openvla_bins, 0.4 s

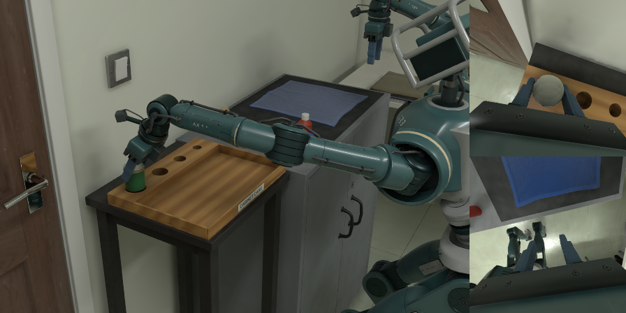R 443 -313 1835, 0 89 45, 52 -38 76, 46. L -255 36 1450, -44 69 58, 43 -40 81, 51. Base. Camera 767, 0 -89 -45

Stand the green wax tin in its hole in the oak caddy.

128 128 128 128 128 128 107 128 134 131 128 126 127 95 128 128 128
